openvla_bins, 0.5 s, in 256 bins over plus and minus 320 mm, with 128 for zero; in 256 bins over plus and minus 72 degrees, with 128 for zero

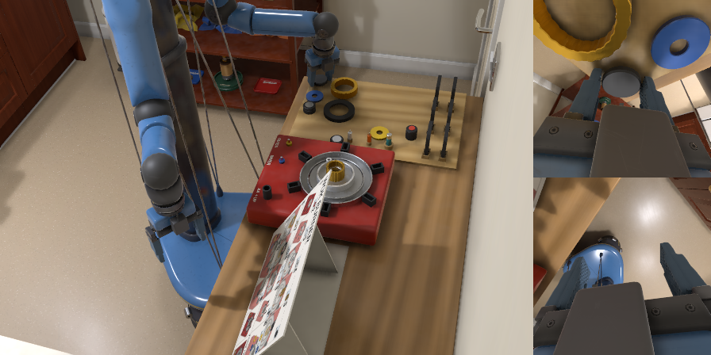R -194 150 1434, 9 73 68, -83 43 -35, 94. L 168 -313 2007, -1 55 83, -91 34 -23, 52. Base. Camera 1259, -8 -70 -71

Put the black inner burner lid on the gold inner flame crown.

128 128 128 128 128 128 255 127 126 118 128 129 128 105 128 128 128
